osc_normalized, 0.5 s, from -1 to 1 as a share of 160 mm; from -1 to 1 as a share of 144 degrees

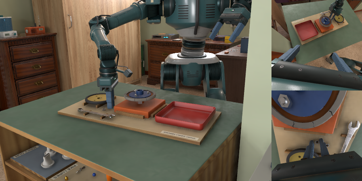R 515 -373 27, 0 1 -100, 100 -6 0, 20. L 422 66 270, 28 -53 -80, -89 -45 -1, 110. Base. Camera 1516 -157 396, -95 -11 -30, -10 99 -4

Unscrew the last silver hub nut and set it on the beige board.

[-0.008, 0.084, 0.422, 0.001, 0.003, -0.145, 0.63, 0.000, 0.000, 0.000, 0.000, 0.000, 0.000, -1.00, 0.000, 0.000, 0.000]
